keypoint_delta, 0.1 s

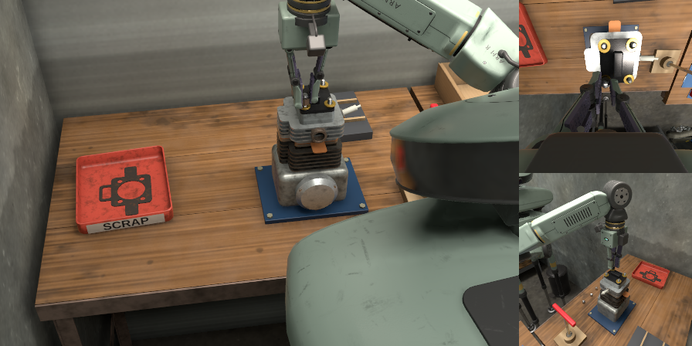R 64 597 871, 0 100 0, 100 0 9, 13. Base. Camera 846, -1 66 75, 100 2 0

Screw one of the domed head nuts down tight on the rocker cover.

R499501500508500514492500487 B500500500
